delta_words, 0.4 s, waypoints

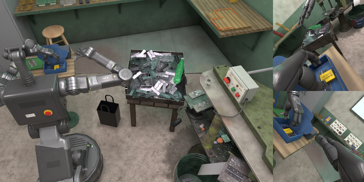R -431 1050 1271, -14 97 22, -50 -26 83, 29, tips 56 104 74, 27 143 97, 5 153 102, -17 142 102, -40 122 85. L -705 1100 1316, 6 100 1, -98 7 -20, 50, tips 15 -14 124, 24 -79 125, 6 -79 125, -10 -40 66, -21 -39 59. Base. Camera 2017, -2 74 67, 100 2 0

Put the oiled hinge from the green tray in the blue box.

R right 0 tipaway 0 open 1t499500500m500500500r500503496l500499501 L right 0 open 12t500520500i495481500m499531471r500500500l500500499 B500500500
